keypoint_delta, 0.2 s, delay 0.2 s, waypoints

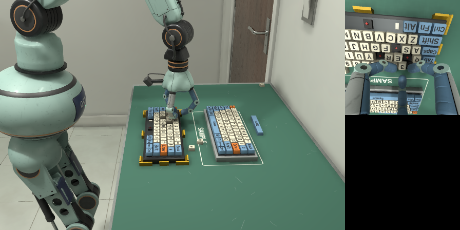R 15 500 1038, 0 100 0, 41 0 91, 23, tips 0 -21 133, 17 11 133, -15 8 132. Base. Camera 540, 0 43 90, 100 0 0

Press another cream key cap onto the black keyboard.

R500497500498500496502500504t500501500i500500500m498501500 B500500500
